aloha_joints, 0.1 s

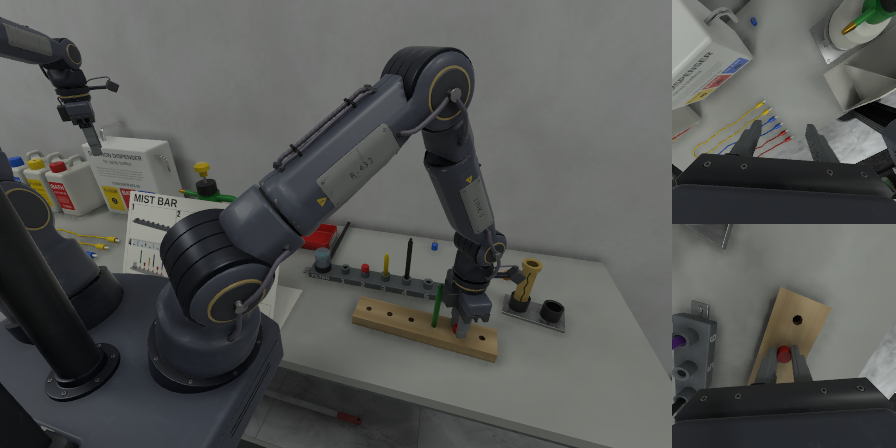R joints 36 45 -21 93 3 29 17, 349 -532 40, 0 0 -100, -93 -37 0, 19. L joints 21 17 -2 82 -18 74 -59, 439 442 337, 0 0 -100, -64 -77 1, 63. Torso joints 568. Base. Camera -203 -443 613, 81 27 -52, 30 -95 -3
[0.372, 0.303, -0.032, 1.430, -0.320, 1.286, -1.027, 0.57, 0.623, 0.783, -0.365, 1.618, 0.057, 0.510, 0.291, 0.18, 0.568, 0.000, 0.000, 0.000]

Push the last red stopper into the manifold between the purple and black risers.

[0.372, 0.303, -0.032, 1.430, -0.320, 1.286, -1.028, 0.57, 0.586, 0.718, -0.387, 1.637, 0.045, 0.559, 0.304, 0.01, 0.568, 0.000, 0.000, 0.000]
